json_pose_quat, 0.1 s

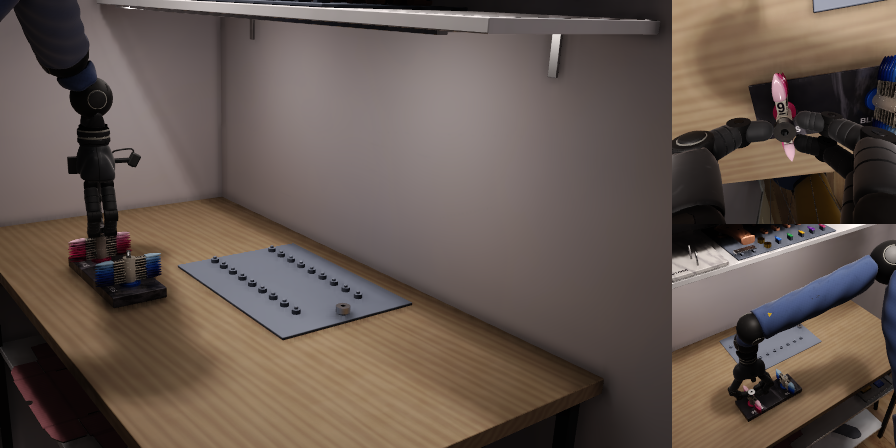R 630 -474 78, 0 0 -100, -76 -64 0, 24, tips 0 -24 158, 15 22 160, -15 23 160. Base. Camera -592 -1293 534, 92 26 -29, 28 -96 3
{"arm": {"position": [0.630, -0.474, 0.078], "rotation": [0.001, 0.907, -0.422, -0.001], "gripper": 0.024, "thumb": [0.000, -0.024, 0.158], "index": [0.015, 0.022, 0.160], "middle": [-0.015, 0.023, 0.160]}, "base": [0.000, 0.000, 0.000]}

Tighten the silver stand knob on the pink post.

{"arm": {"position": [0.629, -0.474, 0.078], "rotation": [-0.001, 0.978, -0.207, 0.002], "gripper": 0.023, "middle": [-0.015, 0.023, 0.159]}}
